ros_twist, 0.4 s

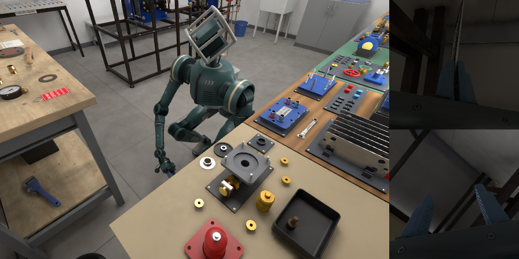R 418 94 289, 17 92 -34, -61 -18 -77, 60. L 58 734 224, 21 72 -66, -93 37 9, 4. Base. Camera 830 668 1354, -52 -53 -67, -71 70 1

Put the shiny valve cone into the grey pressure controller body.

right_twist: {linear: {x: 0.000, y: 0.000, z: 0.000}, angular: {x: 0.00, y: 0.00, z: 0.00}}
right_gripper: {position: 0.060}
left_twist: {linear: {x: 0.000, y: 0.000, z: 0.000}, angular: {x: 0.00, y: 0.00, z: 0.00}}
left_gripper: {position: 0.000}
cmd_vel: {linear: {x: -0.011, y: -0.016}, angular: {z: 0.002}}
